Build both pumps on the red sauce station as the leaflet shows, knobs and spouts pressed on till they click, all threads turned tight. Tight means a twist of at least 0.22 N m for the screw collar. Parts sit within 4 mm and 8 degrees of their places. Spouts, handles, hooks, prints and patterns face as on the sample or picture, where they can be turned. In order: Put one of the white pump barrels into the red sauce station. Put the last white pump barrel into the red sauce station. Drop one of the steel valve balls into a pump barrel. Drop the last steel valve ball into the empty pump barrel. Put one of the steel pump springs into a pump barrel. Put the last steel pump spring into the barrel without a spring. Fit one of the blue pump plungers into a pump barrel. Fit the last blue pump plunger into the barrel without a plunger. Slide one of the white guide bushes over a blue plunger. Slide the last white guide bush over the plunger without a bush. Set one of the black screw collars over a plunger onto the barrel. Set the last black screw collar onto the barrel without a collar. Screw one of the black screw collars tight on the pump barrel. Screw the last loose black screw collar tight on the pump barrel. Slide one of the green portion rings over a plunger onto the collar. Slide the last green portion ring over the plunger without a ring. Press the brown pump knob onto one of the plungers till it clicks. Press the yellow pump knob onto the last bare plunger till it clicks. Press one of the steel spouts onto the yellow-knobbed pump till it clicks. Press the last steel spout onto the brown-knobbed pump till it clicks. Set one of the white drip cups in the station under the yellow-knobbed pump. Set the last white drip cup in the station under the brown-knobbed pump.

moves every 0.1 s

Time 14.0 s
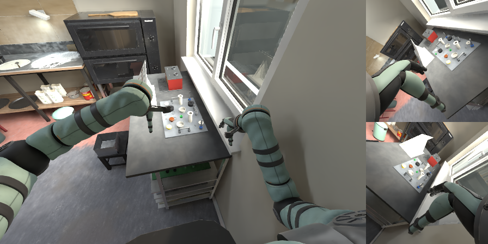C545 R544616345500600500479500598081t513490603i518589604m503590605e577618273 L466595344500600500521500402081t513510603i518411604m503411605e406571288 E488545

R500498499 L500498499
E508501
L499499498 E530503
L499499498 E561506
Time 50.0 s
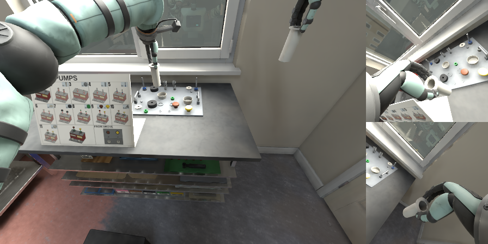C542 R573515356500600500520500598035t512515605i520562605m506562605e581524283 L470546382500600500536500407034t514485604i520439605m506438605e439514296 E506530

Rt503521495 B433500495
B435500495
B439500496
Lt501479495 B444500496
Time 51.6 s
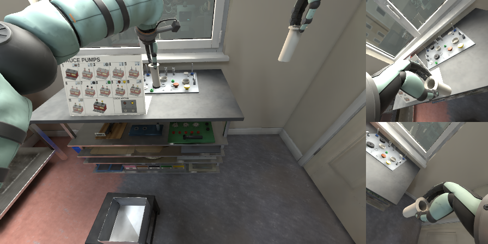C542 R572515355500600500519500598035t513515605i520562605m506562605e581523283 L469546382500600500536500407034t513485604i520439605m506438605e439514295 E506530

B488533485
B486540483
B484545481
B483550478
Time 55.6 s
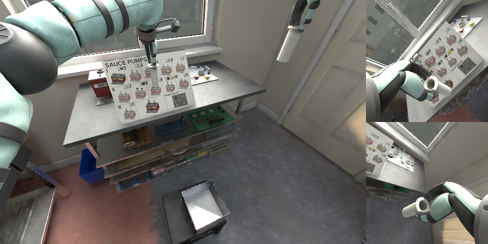C542 R572515356500600500520500598035t513516604i520563605m506562605e580523283 L469546382500600500536500407034t512484604i520438605m506438605e438514296 E506530

B506558500
B506563500
B506566500
B506567500
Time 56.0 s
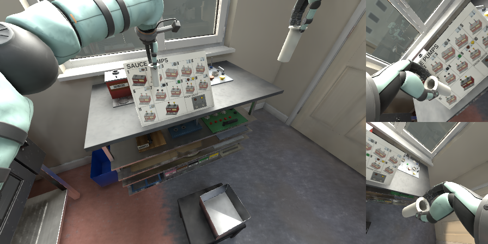C542 R572515356500600500520500598035t513516604i520563605m506562605e585523282 L470546382500600500536500407034t512485604i520438605m506438605e443514295 E506530

B507567500
B507565500
B506562500
B506559500
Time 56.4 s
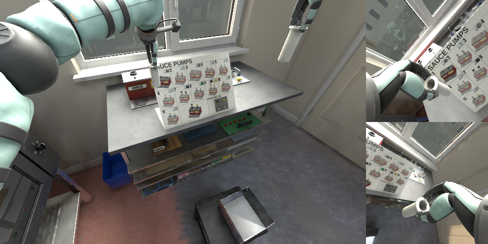C542 R573515356500600500520500598035t513516604i520563605m506562605e585523282 L470547382501600500536500407034t512484604i520438605m506438605e443514294 E506530

B505553500
B504546500
B504538500
B503530500
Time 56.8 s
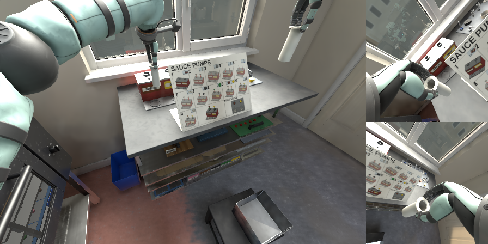C542 R573515355500600500520500598035t513516604i520563605m506562605e583524282 L470547382501600500536500407034t512484604i520438605m506438605e441514295 E506530

B502521500
B501512500
Lt503479495 B504505504
B513503516
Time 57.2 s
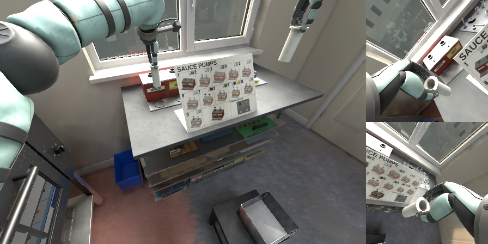C542 R573515356500600500520500598035t513516604i520563605m506562605e582524282 L470546382500600501536500407034t513485604i520438605m506438605e440514296 E506530

B524506531
B530509538
B526508534
B514504519
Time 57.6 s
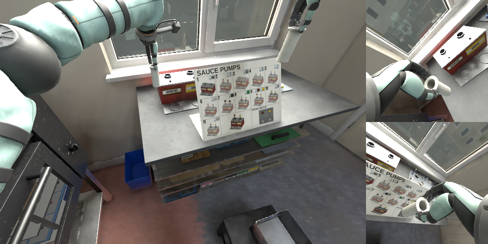C542 R572516356500600499520501598035t513516604i520563605m506562605e582523278 L470548382501600499536499407034t513485604i520438606m506438605e441514292 E506530

Rt503520495m499490497 B507501508
B511499507
B520498514
B529498521
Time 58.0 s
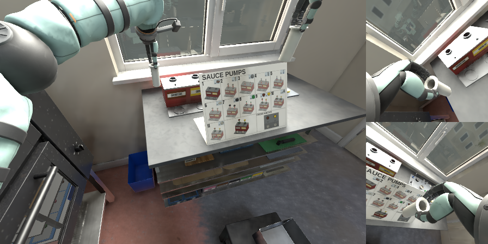C541 R573514356500600502520499598034t514516604i520563605m505562605e581524284 L470545383500600502536501407034t513485604i520438606m506438605e439515299 E506530

B538498528
B546498533
B551497537
B554497539
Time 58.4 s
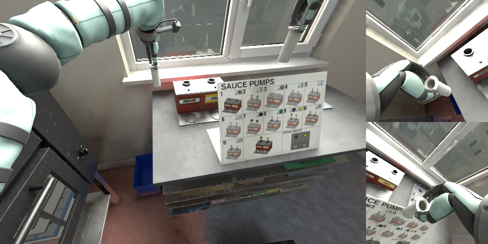C542 R573516356500600500520500598034t514516604i520563605m505562605e582523277 L470547382500600500536500407034t513485604i520438606m506438605e441515293 E506530

Rt500520495 B556497541
B556498541
B556498541
B554498539
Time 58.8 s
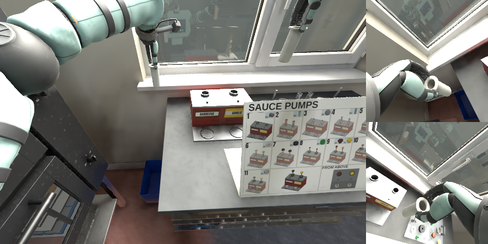C542 R573515356500600500520500598034t513516604i520563605m505562605e581524283 L470546382500600500536500407034t513485604i520438606m506438605e439514296 E506530

B549497537
B544498533
B537498527
B529498521
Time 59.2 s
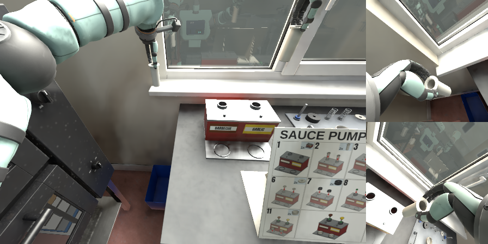C542 R573515355500600500520500598034t513516604i520563605m505562605e581523281 L470546381500600500536500407034t513485604i520438606m506438605e439513294 E506530

Lt501479495i499511497m500509498 B519498515
B510499508
hold
hold
